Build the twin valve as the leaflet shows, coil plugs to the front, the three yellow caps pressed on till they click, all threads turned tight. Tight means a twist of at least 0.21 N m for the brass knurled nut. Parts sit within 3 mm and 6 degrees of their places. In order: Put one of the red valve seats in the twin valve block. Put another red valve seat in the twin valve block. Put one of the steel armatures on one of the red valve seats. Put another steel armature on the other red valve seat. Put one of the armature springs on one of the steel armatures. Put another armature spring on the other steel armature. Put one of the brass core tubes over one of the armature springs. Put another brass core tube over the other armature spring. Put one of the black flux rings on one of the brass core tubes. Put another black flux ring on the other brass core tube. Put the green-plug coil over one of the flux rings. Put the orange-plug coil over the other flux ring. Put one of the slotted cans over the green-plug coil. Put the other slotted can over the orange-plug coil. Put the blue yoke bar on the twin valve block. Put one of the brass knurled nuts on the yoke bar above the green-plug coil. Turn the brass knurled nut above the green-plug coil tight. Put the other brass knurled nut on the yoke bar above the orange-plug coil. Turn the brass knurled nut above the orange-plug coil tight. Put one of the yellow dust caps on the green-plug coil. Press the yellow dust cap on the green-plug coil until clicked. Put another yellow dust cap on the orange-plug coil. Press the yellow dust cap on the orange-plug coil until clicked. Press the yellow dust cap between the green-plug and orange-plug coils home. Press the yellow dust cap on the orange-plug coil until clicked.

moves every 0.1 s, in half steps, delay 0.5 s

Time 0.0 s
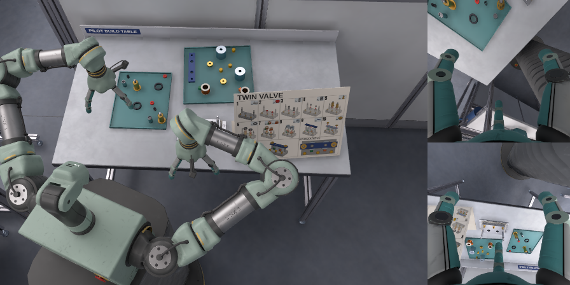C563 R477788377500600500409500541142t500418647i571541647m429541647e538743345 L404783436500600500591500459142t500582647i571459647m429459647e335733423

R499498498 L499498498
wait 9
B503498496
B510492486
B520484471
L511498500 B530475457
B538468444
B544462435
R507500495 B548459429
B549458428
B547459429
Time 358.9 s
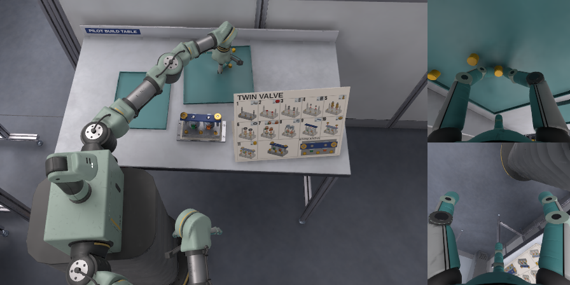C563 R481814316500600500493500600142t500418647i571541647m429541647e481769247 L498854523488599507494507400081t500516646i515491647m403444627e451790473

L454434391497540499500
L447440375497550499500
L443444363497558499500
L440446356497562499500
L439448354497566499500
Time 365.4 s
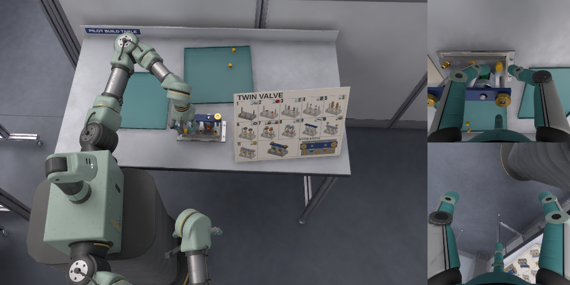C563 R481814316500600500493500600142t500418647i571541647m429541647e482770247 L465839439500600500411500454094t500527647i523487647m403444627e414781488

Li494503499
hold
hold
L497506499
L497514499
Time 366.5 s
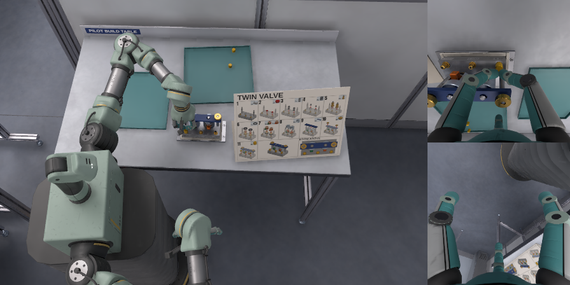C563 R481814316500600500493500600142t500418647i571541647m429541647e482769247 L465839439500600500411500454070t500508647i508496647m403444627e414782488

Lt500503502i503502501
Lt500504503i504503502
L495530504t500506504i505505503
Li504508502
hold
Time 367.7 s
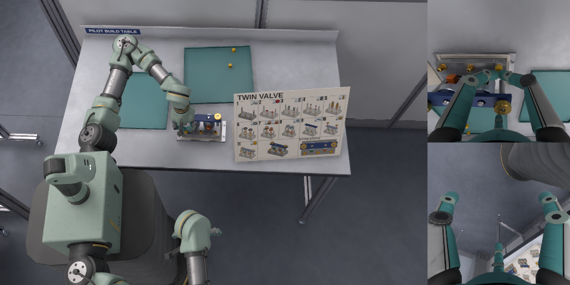C563 R481814315500600500493500600142t500418647i571541647m429541647e482770247 L464842439501600500411501454068t500507646i506495646m403444627e414783489

L536468472538500498500t500499500
L546470469547500498500
L547474468547500498500
L541476473542500498500
L529482480531500496500
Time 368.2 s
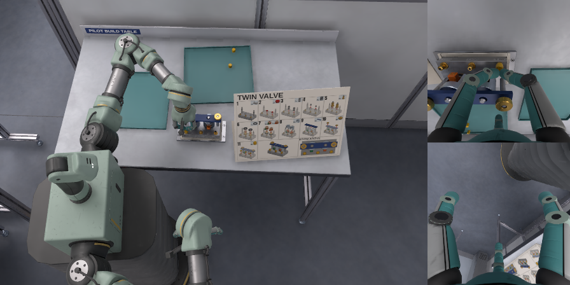C563 R481814316500600500493500600142t500418647i571541647m429541647e482769247 L465840439500600502411501454070t500508646i507496647m403444627e418780488

hold
hold
hold
hold
hold
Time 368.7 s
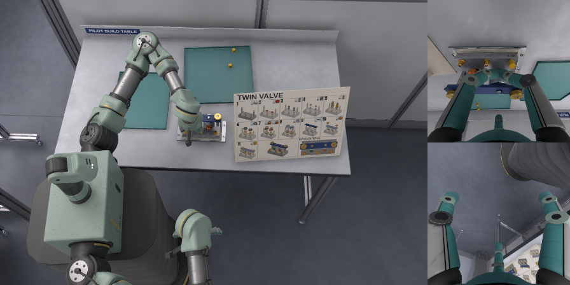C563 R482814316500600500493500600142t500418647i571541647m429541647e482769247 L474835435501596529411514457070t500508647i507496647m403444627e439768477

hold
hold
Lt500509498i507496499
hold
Lt500511499i507496499
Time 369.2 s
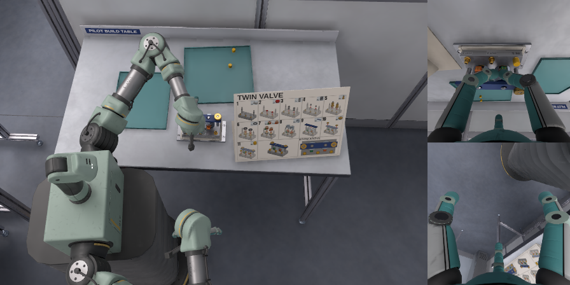C563 R481814316500600500493500600142t500418647i571541647m429541647e481769247 L475834434502594535411518457070t500508647i507496647m403444627e441767475

Lt500512501i508495500
Li510494501
hold
hold
hold
hold
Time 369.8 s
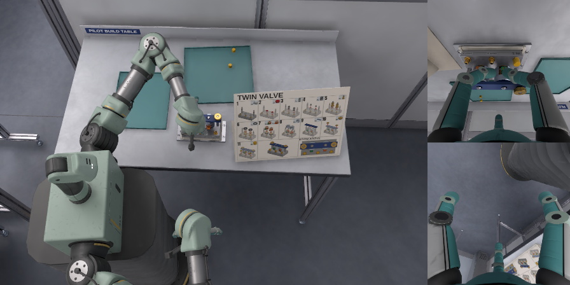C563 R481814316500600500493500600142t500418647i571541647m429541647e481769247 L475834434502594534411518457080t500517645i513493646m403444627e441767475

L496482500
L489466500
L466448507497494499500
L439438514496486495500
L403440526493476492500
L381448537492468490500
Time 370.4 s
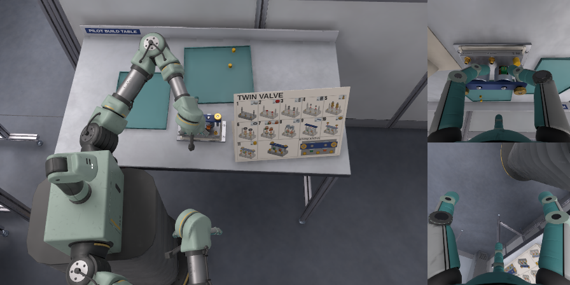C563 R481814316500600500493500600142t500418647i571541647m429541647e481770247 L475834434502594534411518457094t500526646i523487647m403444627e441767475

L394466536493470492500
L428480525
L466490512497488499500
hold
hold
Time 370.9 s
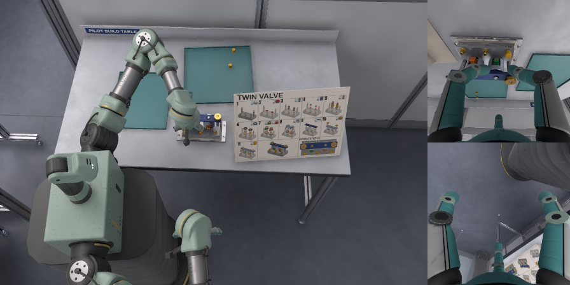C563 R481814316500600500493500600142t500418647i571541647m429541647e481769247 L468826436502594533414518453094t500526646i523487647m403444627e434764478

hold
hold
hold
hold
L506498510497492497500
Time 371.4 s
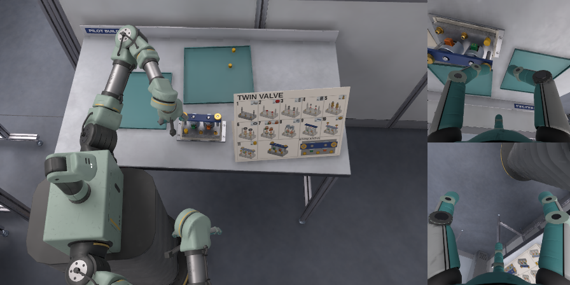C563 R481814316500600500493500600142t500418647i571541647m429541647e481770247 L455822441501596530422519441094t500526646i523487647m403444627e420767484

L517498526493482494500
L529500555487466490500
L534502585482452488500
L530506617478440487500
L521508638478432487500
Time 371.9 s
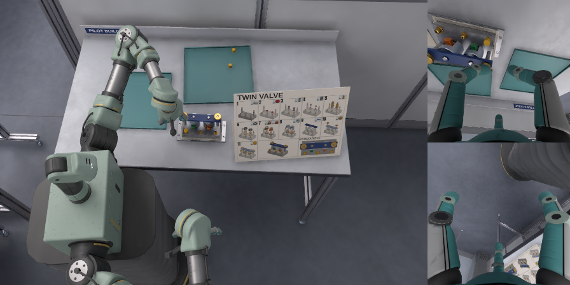C563 R481814316500600500493500600142t500418647i571541647m429541647e481770247 L455822441501596530422519441094t500526646i523487647m403444627e420767484

L503508652478430487500
L485504657481430490500
L465502654484432491500
L447496648485436495500
Re500500500 L430492642488440496500e426554498
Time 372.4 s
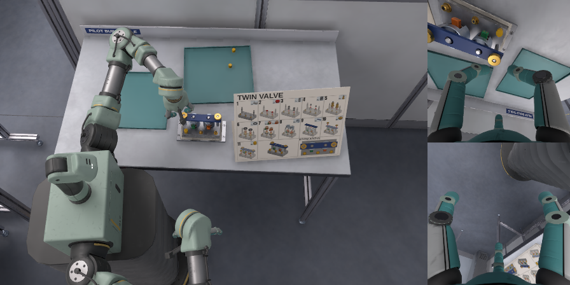C563 R481814316500600500493500600142t500418647i571541647m429541647e481770247 L460822451501598522437517424094t500526646i523487647m403444627e411775488

L416488635490442497500e425534496
L400486626493446499500e417516492
L389484616495448498500e414498489
L378480605496452500500e408484485
Re501500502 L371476593497456499500e406472480
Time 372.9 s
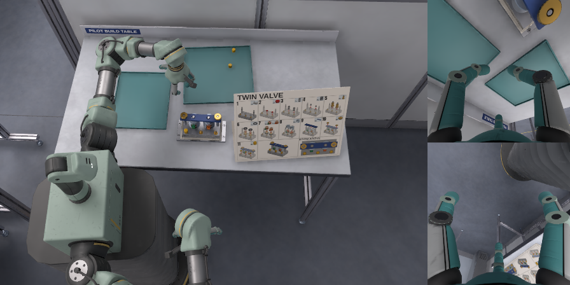C563 R481814316500600500493500600142t500418647i571541647m429541647e481770247 L457824482500600507481507402094t500526646i523487647m403444627e392793491

Re501500502 L373470575498462501500e409462476
L381468558500468500500e416460473
L402470540501476502500e429460474
L422474527501484502500e446462479
L450482514
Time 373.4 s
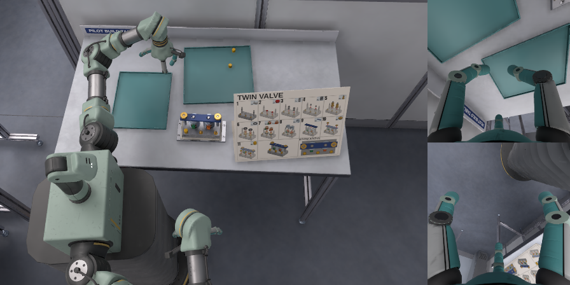C563 R481814316500600500493500600142t500418647i571541647m429541647e481769247 L438822505500600501515501401094t500526646i523487647m403444627e375794488

hold
hold
hold
hold
hold
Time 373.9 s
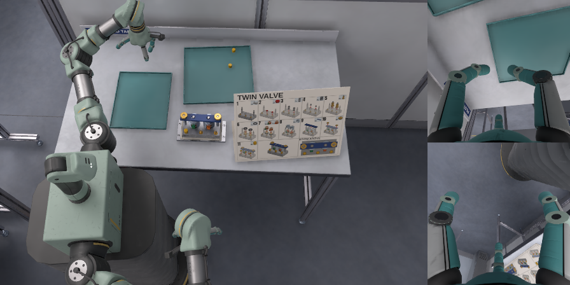C563 R481814316500600500493500600142t500418647i571541647m429541647e481770247 L419818515500600500533500406094t500526646i523487647m403444627e362787484

B505500499
B513500498
B523500496
L507498497500500500500 B532499494
B540499492
B548499491
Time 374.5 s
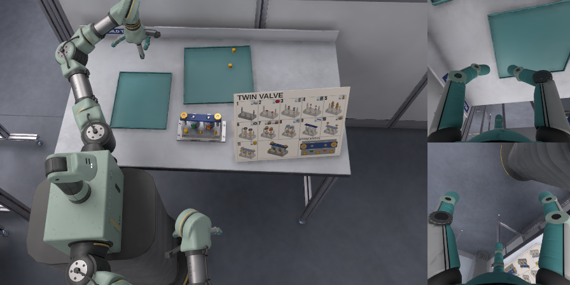C563 R481814316500600500493500600142t500418647i571541647m429541647e482770247 L417817515499600500534500406094t500526646i523487647m403444627e361786483

B554499490
B559499490
B562499489
B564499488
B564499488
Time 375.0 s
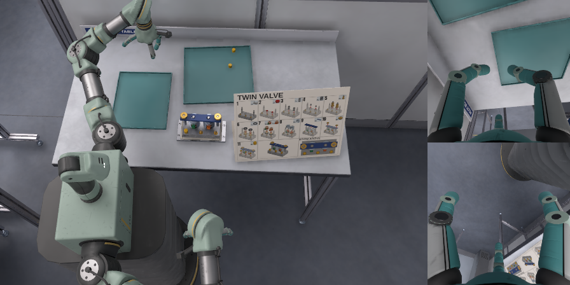C563 R492814315500600500495500600142t500418647i571541647m429541647e492770246 L431817515500600500532500405094t500526646i523487647m403444627e375786485

B563499489
B560499489
B556498490
B550499491
B543499492
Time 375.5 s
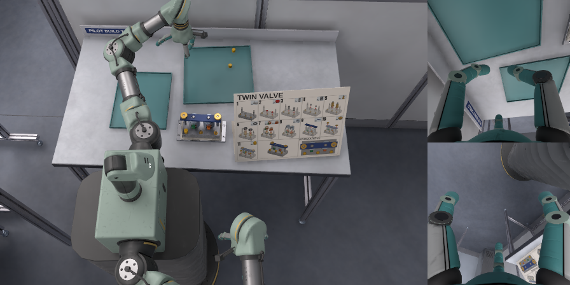C563 R520814313500600500498500600142t500418647i571541647m429541647e517770244 L466817515500600500529500404094t500526646i523487647m403444627e409786486

B535500493
B526499495
B517500497
hold
hold
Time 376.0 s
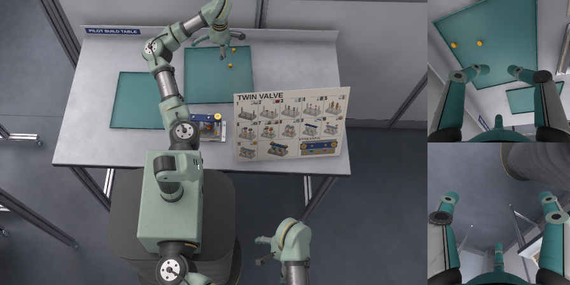C563 R550814309499600500502500600142t500418647i571541647m429541647e545769240 L504817513500600500525500403094t500526646i523487647m403444627e447786486

hold
hold
hold
L506498498
hold
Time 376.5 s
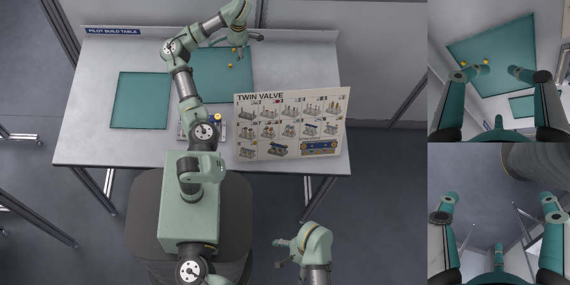C563 R560814307499600500503500600142t500418647i571541647m429541647e552769239 L516817512500600500524500403094t500526646i523487647m403444627e456786486

hold
hold
L496490506
L497486519
L497496546501504504500e519474503
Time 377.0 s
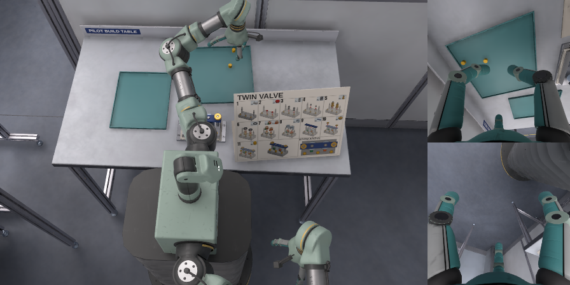C563 R559814307500600500503500600142t500418647i571541647m429541647e552770239 L516817512500600500524500403094t500526646i523487647m403444627e457786487

L493514574502506506500e526466505
L490534603504508509500e540466508
L486550622504510511500e551468508
L486564631507512512500e571476515
L488574630507514512500e581486513
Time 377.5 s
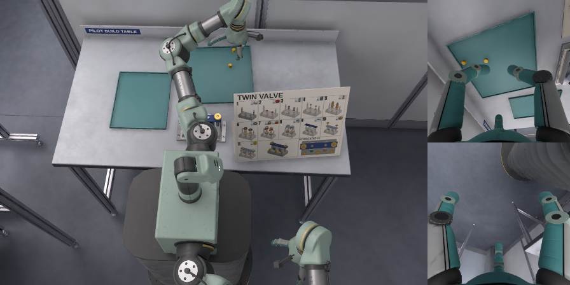C563 R559814307500600500503500600142t500418647i571541647m429541647e552770239 L516816513500600500524500403094t500526646i523487647m403444627e457785487

L489586617507512512500
L490592599506510510500
L490592571506508509500
L493584546
L494568522
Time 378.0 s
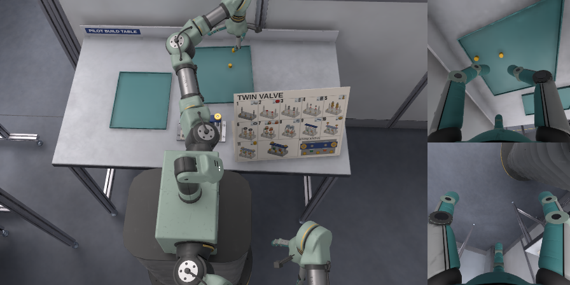C563 R559814307500600500503500600142t500418647i571541647m429541647e552769239 L514824534493600502518503402094t500526646i523487647m403444627e467779488

L497550508
L498530501
hold
hold
hold
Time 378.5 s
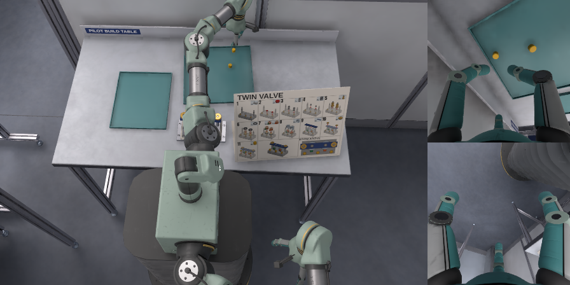C563 R559814307500600500503500600142t500418647i571541647m429541647e552770239 L513841550488599505512506401094t500526646i523487647m403444627e478784490

hold
Lt500498500i498501500
hold
hold
hold
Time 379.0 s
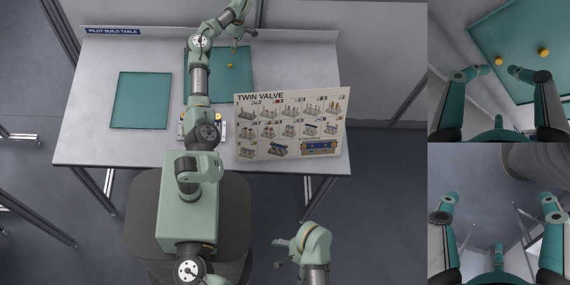C563 R559814307500600500503500600142t500418647i571541647m429541647e552770239 L513846551487599505511507401094t500526646i523487647m403444627e479785490

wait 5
L497498497
L498502494
L498518494
L498536494
L499544496
L499540496
L499526498
hold
hold
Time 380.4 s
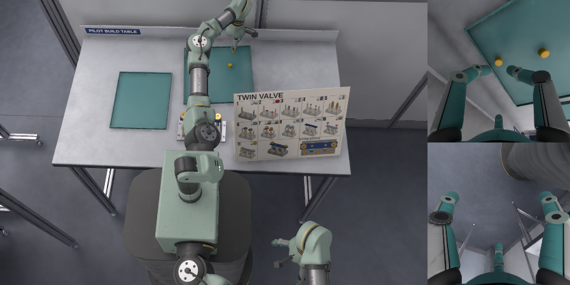C563 R559814307500600500503500600142t500418647i571541647m429541647e552770239 L512848551487599505511507401092t500525646i521488647m403444627e478785490

hold
Li502498501
hold
Lt500493500i500499501
Li495502501
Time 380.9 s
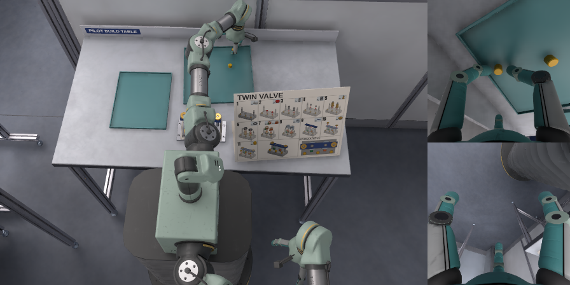C563 R559814307500600500503500600142t500418647i571541647m429541647e552770239 L513854550488599505511507401091t500525646i521488646m403444627e479786490

Lt500494500
hold
L497496497
hold
hold
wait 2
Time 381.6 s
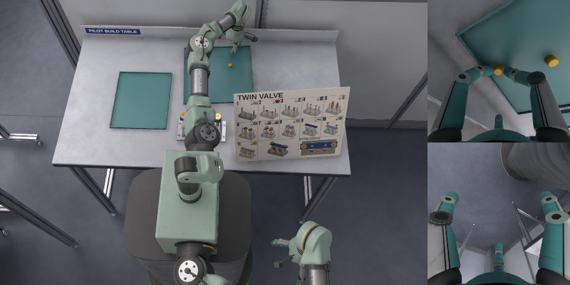C563 R559814307500600500503500600142t500418647i571541647m429541647e552770239 L513854550487599506511507401084t500518646i518490647m403444627e479786490

hold
L499482496
L499466492
L501442476
L505426453500502500500e458472493
L510420418500504500500e441464492
L514422391500506500500e428462486
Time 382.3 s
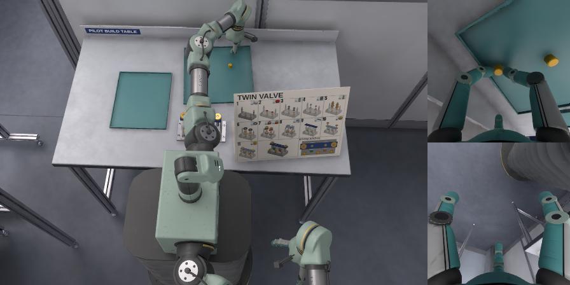C563 R559814307500600500503500600142t500418647i571541647m429541647e552770239 L512854550487599505511507401083t500517646i516490647m403444627e479786490

L518432368498508501500e429466483
L518444357498508501500e438472484
L519456359498508501500e452482487
L517466370
L514480395498504501500
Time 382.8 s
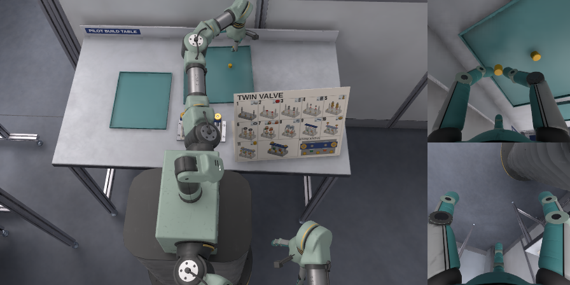C563 R559814307500600500503500600142t500418647i571541647m429541647e552769239 L513845545487599506511507401083t500517646i516490647m403444627e473782490

L509490421
L506498450
hold
hold
L498498494
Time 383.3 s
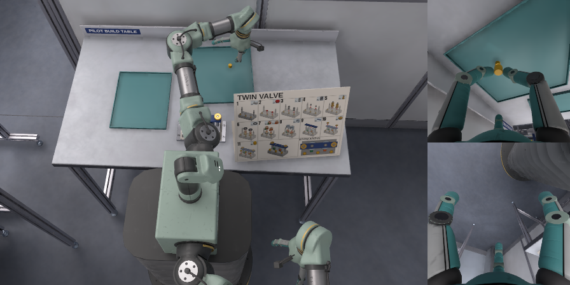C563 R559814307500600500503500600142t500418647i571541647m429541647e552769239 L517834519487599506505507400083t500517646i516490647m403444627e460777486

hold
hold
hold
B494500500
B483500499
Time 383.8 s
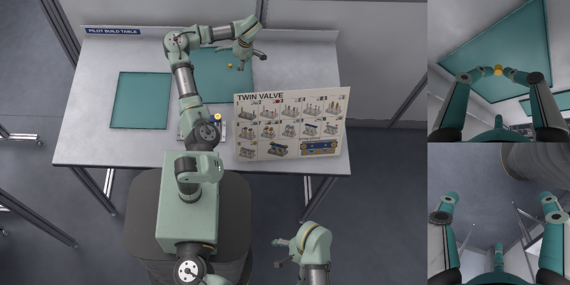C563 R559814307500600500503500600142t500418647i571541647m429541647e552770239 L519834511487599506505507400083t500517646i516490647m403444627e459776486

B469500498
B457500498
B447500498
B438500497
B432500496
B429500496
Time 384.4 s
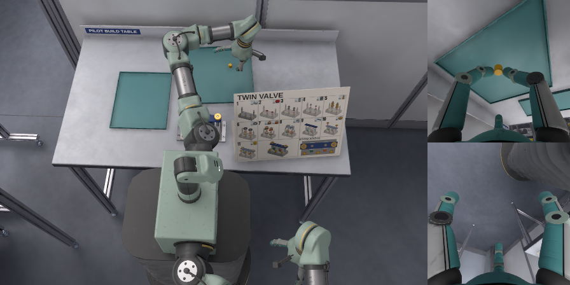C563 R557814307499600500504500600142t500418647i571541647m429541647e550770239 L517834511486599506505506400083t500517646i516490647m403444627e456776486

B429500497
B431500497
B435500497
B442501497
B451501498
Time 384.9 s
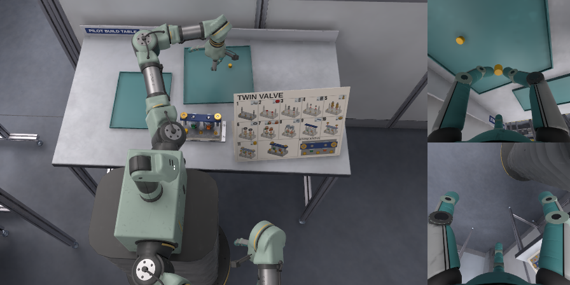C563 R526814307500600500505500600142t500418647i571541647m429541647e522769239 L488834511487599506504506400083t500517646i516490647m403444627e431776487

R504500499 B462500498
B474500499
B487500499
hold
hold
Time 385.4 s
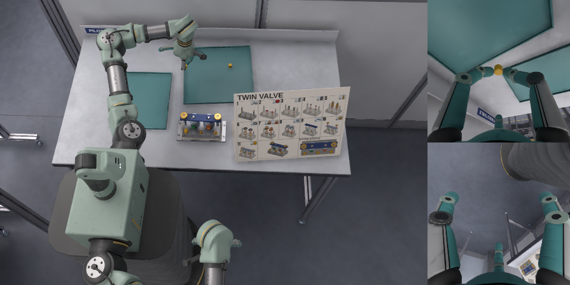C563 R493814308500600500506500600142t500418647i571541647m429541647e488770240 L457834513487599506503506400083t500517646i516490647m403444627e400776489

hold
hold
hold
hold
hold
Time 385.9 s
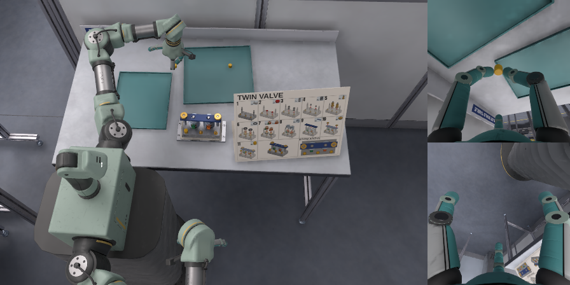C563 R484814308500600500506500600142t500418647i571541647m429541647e476770240 L449834513487599506502506400083t500517646i516490647m403444627e389776490

hold
hold
hold
hold
hold
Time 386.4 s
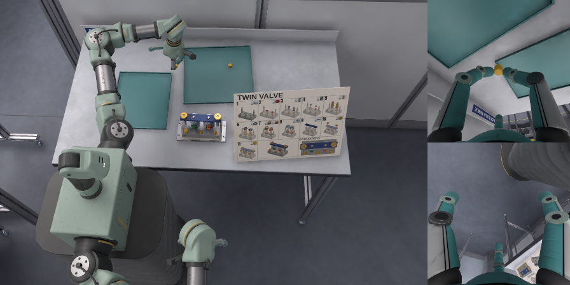C563 R484814308500600500506500600142t500418647i571541647m429541647e476769240 L449834513487599506502506400083t500517646i516490647m403444627e389776490

L504486490500502500500
L516476476500506500500
L537468448499514498500
L558468419499524498500
L576472390499538498500e559510513
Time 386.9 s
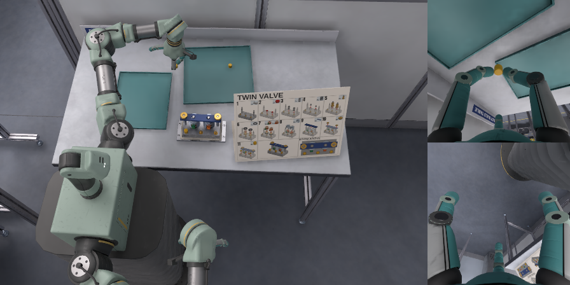C563 R485814308500600500506500600142t500418647i571541647m429541647e476770240 L449834513487599506502506400083t500517646i516490647m403444627e389776490

L589476367499550498500e578520516
L591478356499560496500e593532517
L589480350497566497500
L576480351499570496500
L564480349499574498500
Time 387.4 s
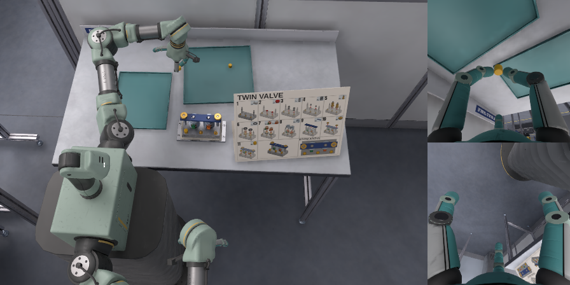C563 R485814308500600500506500600142t500418647i571541647m429541647e476770240 L457830504488599507493506400083t500517646i516490647m403444627e394776491

L550482351499574498500
L537482350499574498500
Re501500504 L525488352499570498500e637566482
L516496353502566499500e634548474
L509512363502556499500e621526469
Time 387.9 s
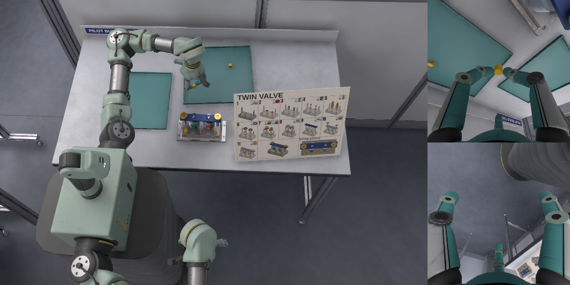C563 R485814308500600500506500600142t500418647i571541647m429541647e476769240 L472827480493599510457506410083t500517646i516490647m403444627e408780493

L505530377503548501500e606522468
L498550408503532501500e574526475
L494562438500520500500e541526484
L493560466500510500500e513520495
L496550484
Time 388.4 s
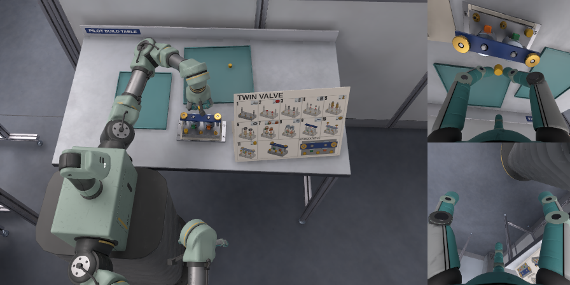C563 R485814309500600500506500600142t500418647i571541647m429541647e476769241 L479825450499599513419507442083t500517646i516490647m403444627e436793490

L497530493
L497516497
hold
hold
hold
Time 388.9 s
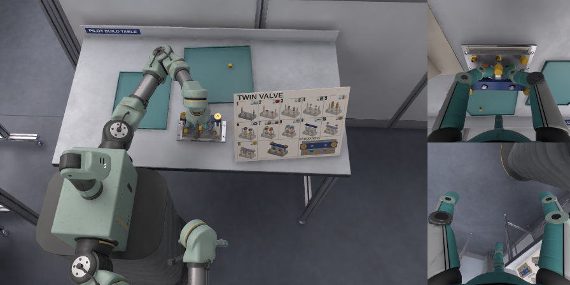C563 R485814308500600500506500600142t500418647i571541647m429541647e476769241 L479835438501599514411507455083t500517646i516490647m403444627e444797487

hold
L499498503
L499500509
L500502511
L500502511e486490508
L499500507
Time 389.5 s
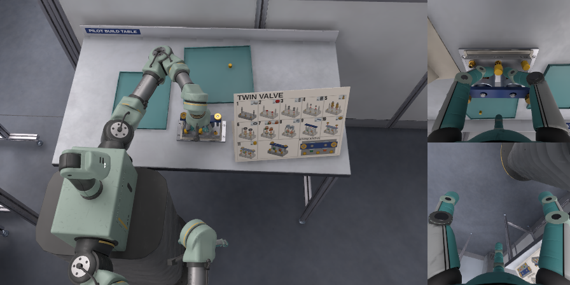C563 R485814308500600500506500600142t500418647i571541647m429541647e476769241 L479838437501599514411507455083t500517646i516490647m403444627e444797487

hold
hold
hold
hold
L497506499
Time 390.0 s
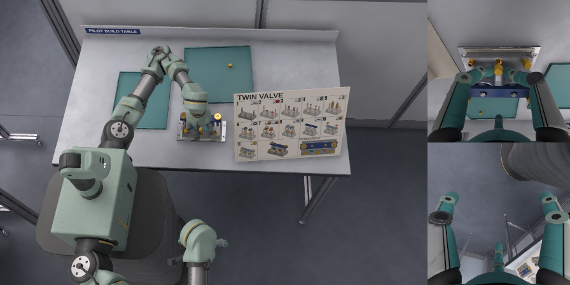C563 R485814308500600500506500600142t500418647i571541647m429541647e476769241 L479838439501599514411507455083t500517646i516490647m403444627e442797488

L497512499
L496516500
L497514499
L497516499
L497518499
L497514499
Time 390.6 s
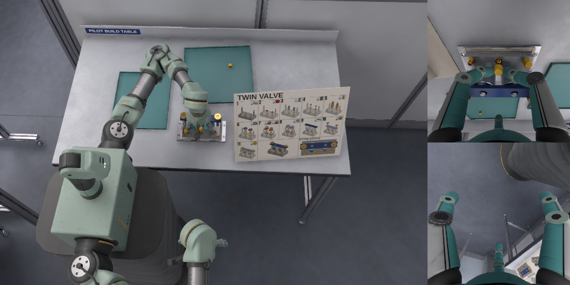C563 R485814308500600500506500600142t500418647i571541647m429541647e476769240 L479839440501599514411507455083t500517646i516490647m403444627e441796488

hold
L497502499
hold
hold
hold
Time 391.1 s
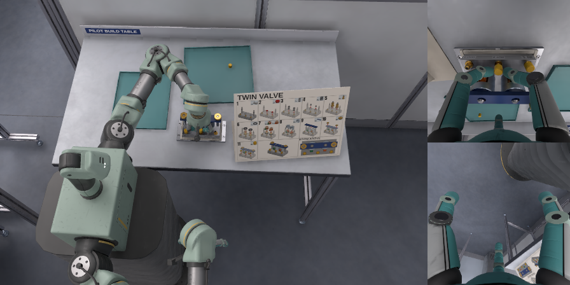C563 R485814308500600500506500600142t500418647i571541647m429541647e476769240 L479843440501599514411507455083t500517646i516490647m403444627e440797489

Lt500508500i505497500
Li505498499
Lt500508500i505498499
Li504498500
hold
hold
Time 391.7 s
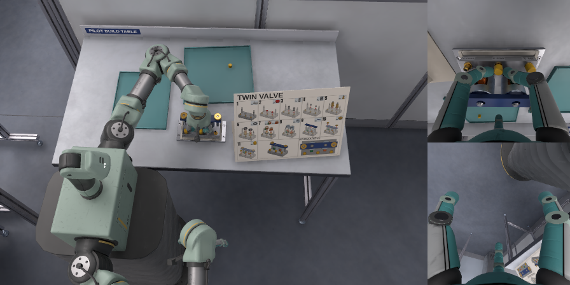C563 R485814308500600500506500600142t500418647i571541647m429541647e476769240 L479844440501599514411507455083t500517646i516490647m403444627e440797489

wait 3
L497482499
L497464499
L500434506
Re499500498 L504412516500496500500e504460500
Re499500498 L514400546500488500500e485448506
L524402576498478501500e467446509
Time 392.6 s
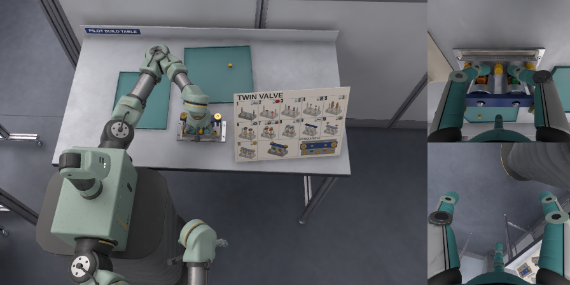C563 R485814308500600500506500600142t500418647i571541647m429541647e476769241 L479844440501599514411507455094t500527646i523487647m403444627e440797489

Re499500498 L532424608497468499500e453456512
L541452628497460499500e451474511
L543480640497454499500
L546500646500450500500
L546514647500446500500
